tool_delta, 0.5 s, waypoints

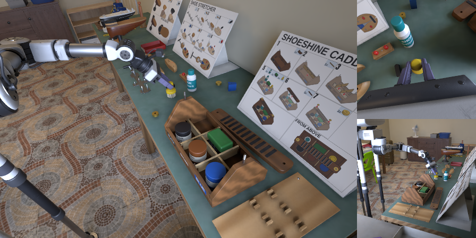R -80 456 751, 63 77 9, 14 1 -99, 26. Base. Camera 514, -6 66 75, 100 9 0

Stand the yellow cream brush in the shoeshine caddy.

R540499452500500500474 B500500500
